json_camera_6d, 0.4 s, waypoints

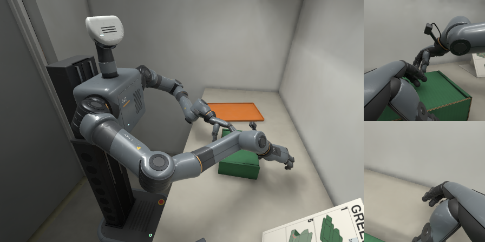R 388 160 792, 18 51 84, 97 6 -25, 86, tips 16 -5 123, 28 97 125, 6 97 125, -17 98 121. L 200 102 850, 9 98 -18, -92 15 35, 75, tips 17 -1 124, 28 -93 125, 6 -93 124, -17 -96 121. Base. Camera 1483, -3 -85 -53
{"right": {"position": [0.388, 0.160, 0.792], "rotation": [0.176, -0.860, 0.480, 0.967, 0.060, -0.248], "gripper": 0.086, "thumb": [0.016, -0.005, 0.123], "index": [0.028, 0.097, 0.125], "middle": [0.006, 0.097, 0.125], "ring": [-0.017, 0.098, 0.121]}, "left": {"position": [0.200, 0.102, 0.850], "rotation": [-0.372, -0.138, -0.918, -0.924, 0.149, 0.352], "gripper": 0.075, "thumb": [0.017, -0.001, 0.124], "index": [0.028, -0.093, 0.125], "middle": [0.006, -0.093, 0.124], "ring": [-0.017, -0.096, 0.121]}, "base": [0.000, 0.000, 0.000]}

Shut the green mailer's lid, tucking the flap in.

{"right": {"position": [0.389, 0.160, 0.792], "rotation": [0.176, -0.860, 0.479, 0.967, 0.059, -0.248], "gripper": 0.086, "thumb": [0.017, -0.005, 0.123], "index": [0.028, 0.097, 0.125], "middle": [0.006, 0.097, 0.125], "ring": [-0.017, 0.097, 0.121]}, "left": {"position": [0.200, 0.105, 0.851], "rotation": [-0.365, -0.141, -0.920, -0.927, 0.142, 0.346], "gripper": 0.076, "thumb": [0.017, -0.001, 0.124], "index": [0.028, -0.093, 0.125], "middle": [0.006, -0.093, 0.124], "ring": [-0.016, -0.089, 0.122]}, "base": [0.000, 0.000, 0.000]}
